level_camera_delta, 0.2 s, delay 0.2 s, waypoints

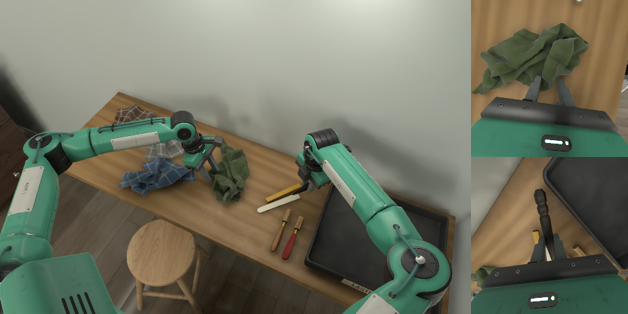R 230 866 531, 1 100 0, 49 -1 -87, 18. L -77 889 595, 35 92 -16, -47 2 -88, 36. Base. Camera 927, 0 80 60, 100 0 0

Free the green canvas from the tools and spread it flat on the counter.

R508504500500482500482 L499498500500500500500 B500499500
